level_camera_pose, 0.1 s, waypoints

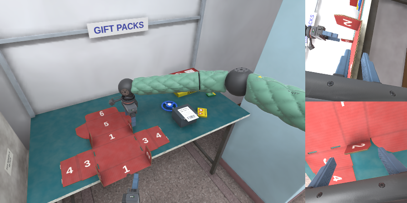R -120 675 718, 0 100 0, -46 0 89, 90. L -69 772 422, 5 0 100, 0 100 0, 24. Base. Camera 773, 0 61 79, 100 -1 0
R470669430500600500454500589090 L483693356505500600500600500024 B500500500

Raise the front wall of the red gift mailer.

R453671414 L479693364505500600500600500024
